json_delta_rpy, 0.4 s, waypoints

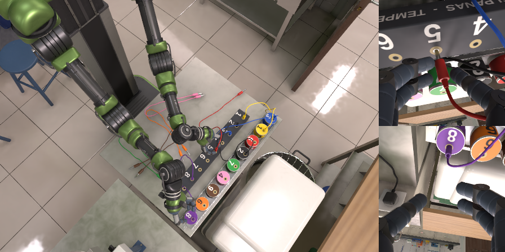R 837 -341 222, 53 -2 -85, -24 96 -17, 36, tips 0 -27 146, 12 26 147, -12 26 146. L 735 -18 88, 54 10 -84, 14 97 21, 19, tips 0 19 145, 12 -17 146, -12 -18 146. Base. Camera 855 -362 1369, -21 26 -94, 76 65 1

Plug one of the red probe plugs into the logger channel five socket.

{"right": {"position": {"x": 0.2, "y": 0.0, "z": -0.2}, "rotation": {"roll": -0.1, "pitch": 0.0, "yaw": 0.0}, "thumb": {"thumb_x": 0.0, "thumb_y": -0.1, "thumb_z": 0.0}, "index": {"index_x": 0.0, "index_y": -0.1, "index_z": 0.1}, "middle": {"middle_x": 0.0, "middle_y": -0.1, "middle_z": 0.1}}, "left": {"position": {"x": 0.9, "y": -0.5, "z": 10.6}, "rotation": {"roll": -2.0, "pitch": 0.6, "yaw": 3.0}, "thumb": {"thumb_x": 0.0, "thumb_y": 0.1, "thumb_z": 0.0}, "index": {"index_x": 0.0, "index_y": -0.1, "index_z": 0.0}, "middle": {"middle_x": 0.0, "middle_y": 0.2, "middle_z": 0.5}}, "base": {"forward": -0.1, "left": 0.0, "turn_left": 0.0}}
